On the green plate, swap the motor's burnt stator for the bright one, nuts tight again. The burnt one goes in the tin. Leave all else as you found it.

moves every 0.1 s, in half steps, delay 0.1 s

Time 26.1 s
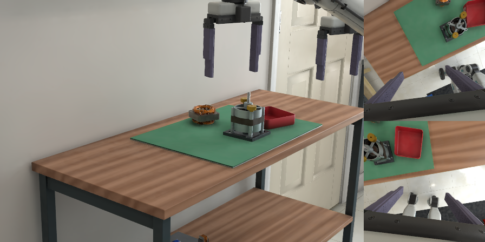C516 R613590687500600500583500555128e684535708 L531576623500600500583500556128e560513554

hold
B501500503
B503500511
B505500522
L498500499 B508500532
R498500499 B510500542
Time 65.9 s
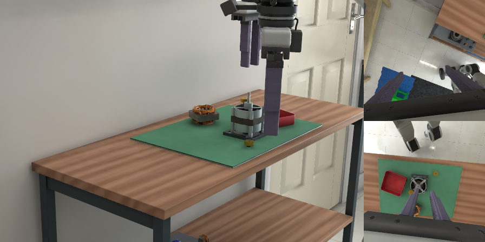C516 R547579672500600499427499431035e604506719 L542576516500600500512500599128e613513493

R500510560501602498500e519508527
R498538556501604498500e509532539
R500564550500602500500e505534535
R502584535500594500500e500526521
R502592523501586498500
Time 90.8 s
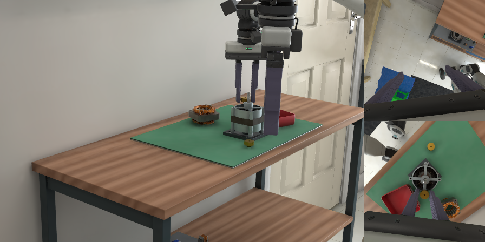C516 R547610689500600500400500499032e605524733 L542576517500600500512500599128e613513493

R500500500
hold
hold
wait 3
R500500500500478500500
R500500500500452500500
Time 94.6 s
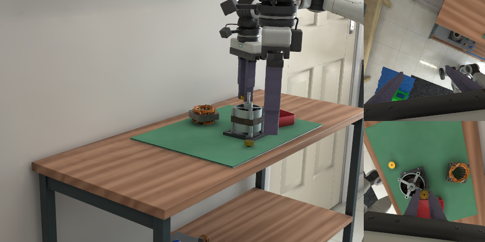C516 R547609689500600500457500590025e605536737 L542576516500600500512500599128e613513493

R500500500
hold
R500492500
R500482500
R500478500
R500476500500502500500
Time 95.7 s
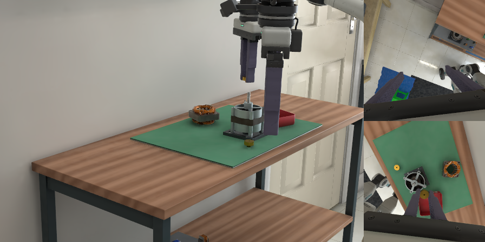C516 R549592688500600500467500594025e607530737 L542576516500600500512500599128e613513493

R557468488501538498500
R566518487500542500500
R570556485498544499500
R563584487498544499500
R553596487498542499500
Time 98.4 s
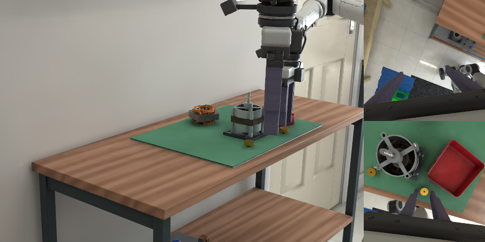C516 R576623683500600500550500587035e616540745 L542576516500600500512500599128e613514493

R486410498500532500500e502460491
R477412496500538497500e493456486
R464416493501542498503e484458482
R447428492500546500500e473464473
R434442489500552500500e464464465
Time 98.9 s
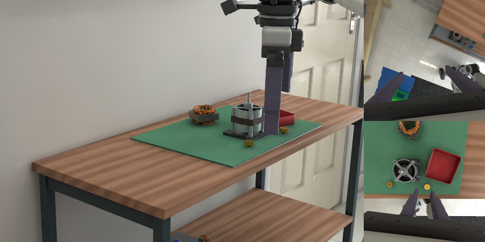C516 R571599682500600500575500566035e616529742 L542576517500600500512500599128e613513493

R422472487500558500500
R419504487500558500500
R432534490500550500500
R453552494500538503500
R476564498500522503500
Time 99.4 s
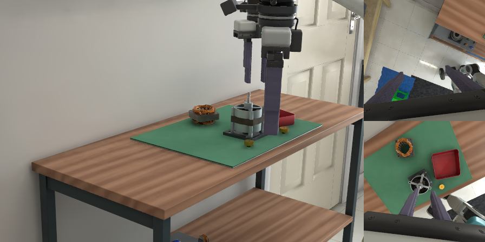C516 R552594678501600500598499522038e604525732 L542576516500600500512500599128e613513493

R493566499
R500556500
R502540501
R500524500
R500510500500500500462
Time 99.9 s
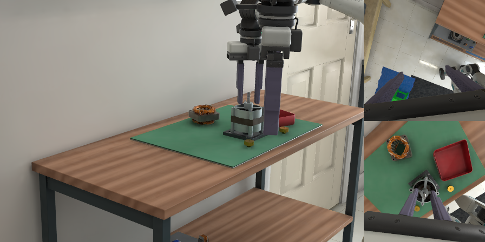C516 R548609678500600500599500512038e600531731 L542576517500600500512500599128e613513493

hold
R500500500
hold
hold
hold
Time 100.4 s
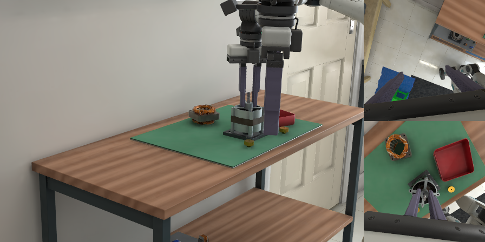C516 R548611678500600500599500512024e600531731 L542576517500600500512500599128e613513493

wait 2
R500492500
R500482500e504486498
R500468500
R500458500
R500450500
R500446500
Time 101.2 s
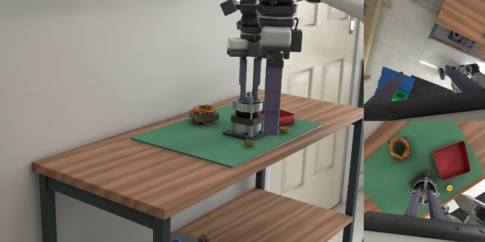C516 R549605678500600500599500512024e601528731 L542576516500600500512500599128e613513493

R500444500
R496444499
R476446498
R453452497
R423474495e460486451
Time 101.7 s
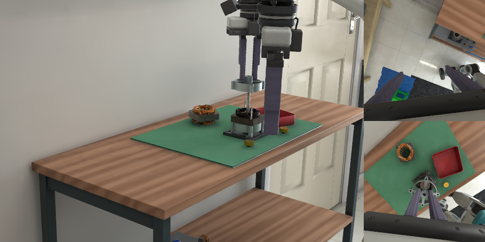C516 R546590678500600500599500512024e601523729 L542576517500600500512500599128e613513493

R401504493
R401538493
R413566495
R430588496
R447600498
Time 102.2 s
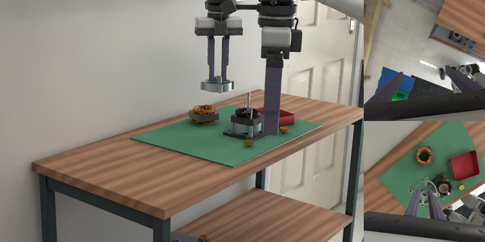C516 R523594676501600500599499512024e588527714 L542576516500600500512500599128e613513493

R464606499
R479606500
R490586499
R496562502
R500538500
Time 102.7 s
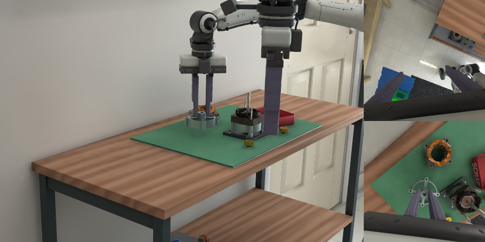C516 R515620676501600500599499512024e581541708 L542576517500600500512500599128e613513493

R500524500
hold
hold
R500502500
hold
R500502500500500500512
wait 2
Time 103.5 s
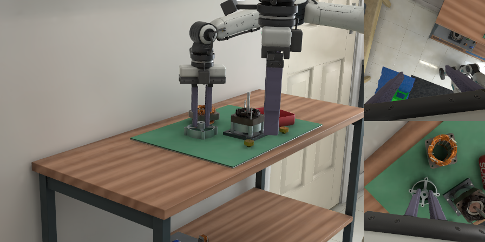C516 R514626676500600500599500512024e581544708 L542576516500600500512500599128e613513493

hold
hold
hold
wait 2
R500480500
R500458500500498500514
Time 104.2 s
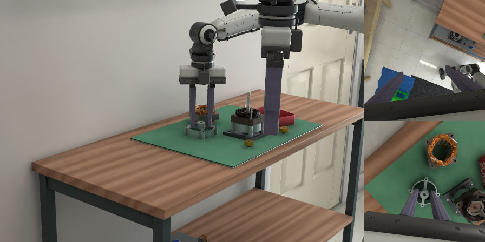C516 R515626676500600500599500512036e581544708 L542576517500600500512500599128e613513493

R504430501500488500500e509460505
R512412502500478500531e514448509
R524400502500470500500
R541402501500464500534
R564416504500456500500
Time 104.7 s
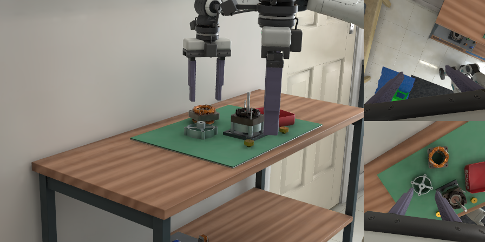C516 R518604676500600500595500530077e584533710 L542576516500600500512500599128e613513493

R583436507501450498506
R599466507500448497500
R604496506500448497500
R589526506500452497500
R564550504500462497500
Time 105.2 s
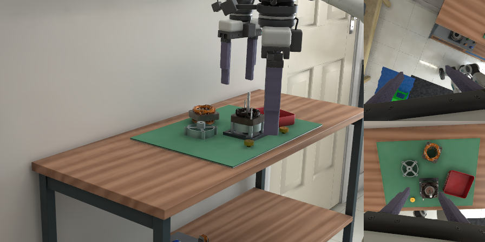C516 R542593678499600500572501570088e597526726 L542576517500600500512500599128e613513493

R533570501500480497500e510522519
R511576499
R503574500
R500570500500500500500
R500556500
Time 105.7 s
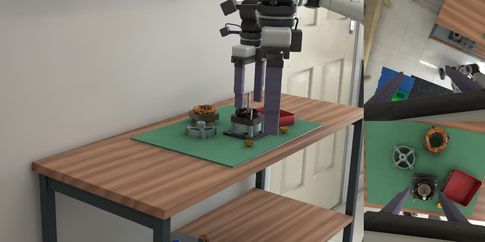C516 R549612678500600500562500579088e600533732 L542576516500600500512500599128e613513493

R500542500
R500528500
R500518500
R500510500
R500506500500500500460
